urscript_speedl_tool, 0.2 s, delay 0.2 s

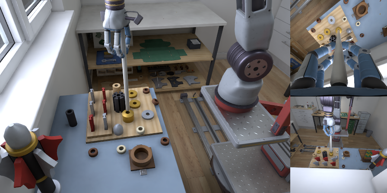R -89 342 672, 1 100 0, -37 0 -93, 11, tips 18 -13 146, 18 14 146, -18 5 142, -18 -5 142. Base. Camera 686, 0 63 78, 100 -1 0

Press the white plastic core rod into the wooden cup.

speedl(in_tool([0.000, 0.000, 0.005, 0.00, 0.00, 0.00]), a=5)
rq_move(255)
set_thumb([0.000, 0.000, 0.000])
set_index([0.000, 0.000, 0.000])
set_middle([0.000, 0.000, 0.000])
set_ring([0.000, 0.000, 0.000])
set_base([0.000, 0.000, 0.00])
